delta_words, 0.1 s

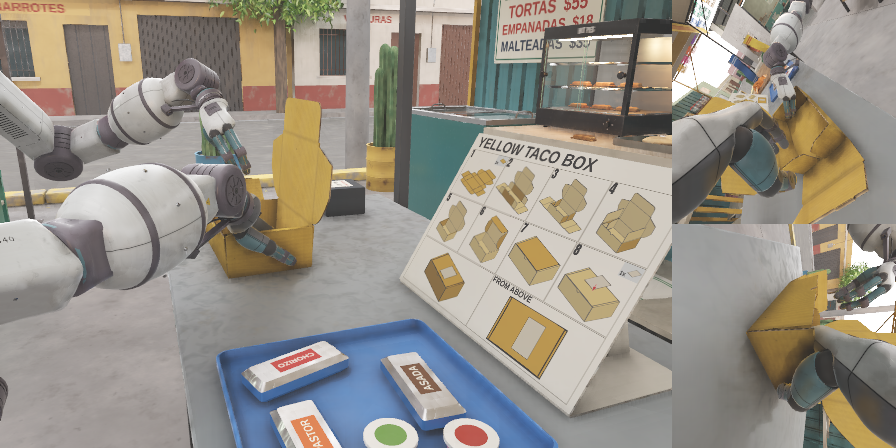R -98 347 948, 67 69 25, -35 0 94, 4, tips 19 48 151, 30 71 154, 6 72 153. L -235 223 1213, 37 93 2, -35 12 93, 42, tips 21 -26 153, 30 -89 154, 6 -89 154. Base. Camera 374, 0 28 96, 100 0 0

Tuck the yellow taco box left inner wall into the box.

R right 2 down 11 tipaway 0 close 4t505524491i499482492m499494497 L left 13 up 9 away 45 tipnear 8 tipleft 3 close 1t500499500i500501500m500500500
